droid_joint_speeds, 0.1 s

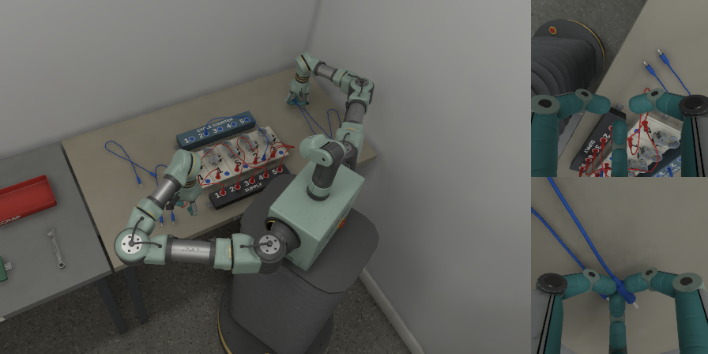R joints 77 77 -88 73 -118 94 143, 426 -613 34, 1 1 -100, 100 9 1, 9, tips 0 -12 131, 13 7 133, -11 3 131. L joints 92 42 -76 127 -124 126 78, 382 167 186, 1 0 -100, 81 58 0, 24, tips 0 20 133, 17 -10 132, -17 -10 133. Torso joints 373. Base. Camera -176 767 1540, 26 -52 -81, -81 -58 11

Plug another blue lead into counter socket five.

[0.01, 0.01, 0.00, 0.05, -0.02, 0.02, 0.03, 1.00, 0.000, 0.000, 0.000, 0.000, 0.000, 0.000, 0.000, 0.000, 0.000, 0.00, 0.01, 0.00, 0.01, 0.00, 0.00, 0.00, 0.83, 0.000, 0.000, 0.000, 0.000, 0.000, 0.000, 0.000, 0.000, 0.000, 0.000, 0.000, 0.000, 0.00]
